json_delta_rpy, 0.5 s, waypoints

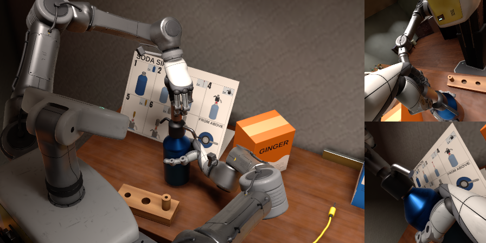R 573 271 127, -59 79 -18, 80 60 0, 71, tips 11 5 133, 25 95 135, 8 89 137, -10 95 132. L 583 256 310, 2 -2 -100, 33 94 -2, 27, tips 15 -28 134, 26 -71 135, 7 -72 134, -11 -44 69. Base. Camera -215 -567 1212, 54 54 -64, 72 -69 3

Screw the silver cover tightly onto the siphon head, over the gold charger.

{"right": {"position": {"x": 0.5, "y": -0.9, "z": 1.4}, "rotation": {"roll": -0.1, "pitch": -0.3, "yaw": 0.0}, "grip": 0.54, "thumb": {"thumb_x": -10.1, "thumb_y": 26.4, "thumb_z": -2.9}, "index": {"index_x": -0.8, "index_y": -21.1, "index_z": 0.7}, "middle": {"middle_x": -0.7, "middle_y": -20.9, "middle_z": -5.8}, "ring": {"ring_x": 0.2, "ring_y": -5.5, "ring_z": 0.0}}, "left": {"position": {"x": 0.3, "y": -0.9, "z": 0.0}, "rotation": {"roll": 1.5, "pitch": -0.5, "yaw": -50.0}, "grip": 0.12, "thumb": {"thumb_x": 1.8, "thumb_y": -21.5, "thumb_z": -6.2}, "index": {"index_x": -2.5, "index_y": 12.7, "index_z": -3.9}, "middle": {"middle_x": -0.3, "middle_y": 9.4, "middle_z": -3.6}, "ring": {"ring_x": 0.0, "ring_y": -0.5, "ring_z": -5.8}}}
